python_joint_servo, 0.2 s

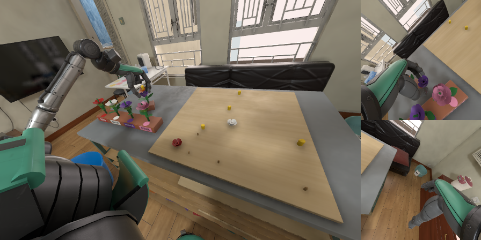R joints 123 73 -66 108 88 -98 34, 482 -323 1134, 0 0 -100, 100 0 0, 96, tips 15 -12 123, 21 106 124, 4 106 125, -13 107 122, -28 104 102. L joints 132 116 -86 113 87 -83 4, 374 542 1006, 4 0 -100, -99 -14 -4, 33, tips 16 -22 124, 24 -71 126, 6 -70 125, -10 -41 62, -21 -40 56. Torso joints 162. Base. Head 45 30. Camera 167 64 1213, 48 61 -62, 69 -71 -16
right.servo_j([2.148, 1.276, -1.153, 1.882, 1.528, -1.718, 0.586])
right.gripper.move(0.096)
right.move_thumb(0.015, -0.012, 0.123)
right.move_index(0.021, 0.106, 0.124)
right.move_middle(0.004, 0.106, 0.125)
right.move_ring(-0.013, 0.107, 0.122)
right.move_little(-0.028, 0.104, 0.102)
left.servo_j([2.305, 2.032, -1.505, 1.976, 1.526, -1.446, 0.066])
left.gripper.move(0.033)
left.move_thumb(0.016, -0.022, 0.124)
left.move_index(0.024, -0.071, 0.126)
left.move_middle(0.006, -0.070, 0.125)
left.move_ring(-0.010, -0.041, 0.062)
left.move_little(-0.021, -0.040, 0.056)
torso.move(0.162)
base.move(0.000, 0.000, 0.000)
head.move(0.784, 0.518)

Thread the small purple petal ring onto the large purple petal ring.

right.servo_j([2.142, 1.279, -1.157, 1.886, 1.525, -1.712, 0.587])
left.servo_j([2.344, 2.103, -1.459, 1.909, 1.561, -1.530, -0.095])
left.gripper.move(0.018)
left.move_thumb(0.016, -0.025, 0.124)
left.move_index(0.023, -0.069, 0.125)
left.move_middle(0.006, -0.069, 0.125)
left.move_ring(-0.010, -0.041, 0.061)
torso.move(0.164)
